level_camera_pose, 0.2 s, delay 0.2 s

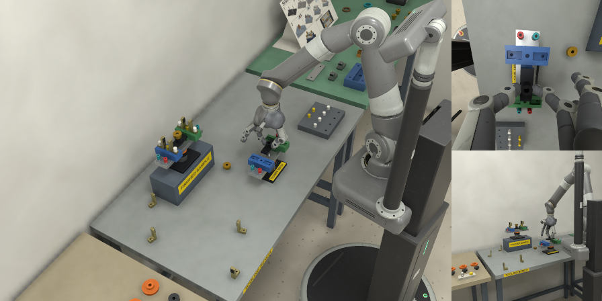R 83 1341 1432, -3 100 1, -85 -3 53, 18, tips 0 -22 175, 30 95 176, 0 19 178, -30 108 170. Base. Camera 1494, -4 69 72, 100 6 0
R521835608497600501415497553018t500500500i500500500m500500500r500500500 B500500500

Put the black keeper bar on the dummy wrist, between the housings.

R521838608497600501415497553003t500518493m500470486r500501500
